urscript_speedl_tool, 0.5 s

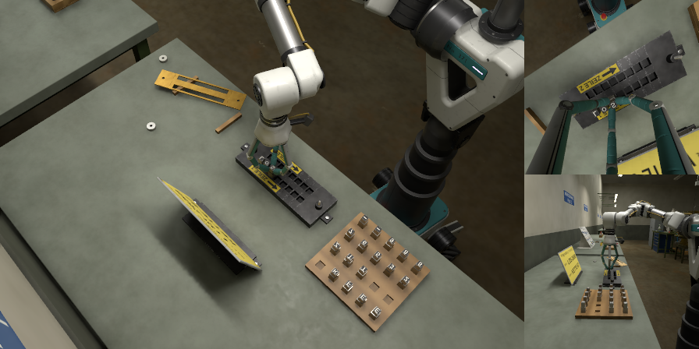R 27 1035 650, 0 100 0, -28 0 -96, 12, tips 0 -11 200, 12 7 199, -10 7 199. Base. Camera 1090, 0 85 52, 100 0 0

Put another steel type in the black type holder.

speedl(in_tool([0.000, 0.000, 0.001, 0.00, 0.00, 0.00]), a=5)
rq_move(255)
set_thumb([0.000, -0.006, 0.002])
set_index([0.008, 0.008, 0.003])
set_middle([-0.009, 0.004, 0.002])
set_base([0.000, 0.000, 0.000])
